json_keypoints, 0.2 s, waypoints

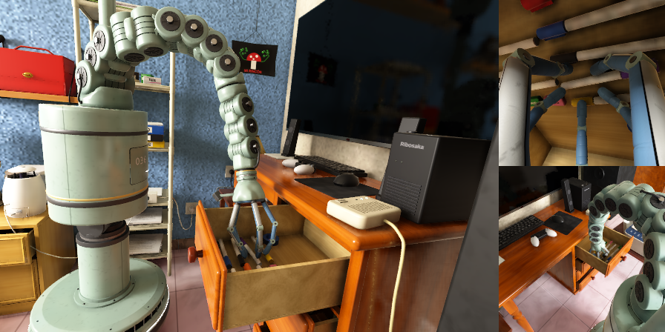R 534 -175 20, 19 -31 -93, 79 61 -5, 48, tips 0 -30 191, 27 -9 190, 18 24 192, -18 25 192, -29 -9 191. Camera 509 -774 383, -1 98 -20, 100 3 8
{"arm": {"points": [511.3, -137.4, 131.9, 506.6, -195.7, 21.7, 560.6, -154.3, 18.5], "thumb": [0.0, -30.0, 191.1], "index": [27.0, -8.8, 190.5], "middle": [17.8, 24.5, 191.6], "ring": [-17.9, 24.6, 191.6], "little": [-28.9, -9.4, 191.1]}}

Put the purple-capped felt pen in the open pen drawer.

{"arm": {"points": [511.4, -137.3, 134.0, 506.5, -195.9, 23.9, 560.8, -154.2, 20.6], "thumb": [0.0, -30.6, 190.7], "index": [31.0, -9.8, 192.5], "middle": [17.8, 24.7, 192.1], "ring": [-18.1, 24.8, 191.7], "little": [-29.3, -9.3, 191.2]}}
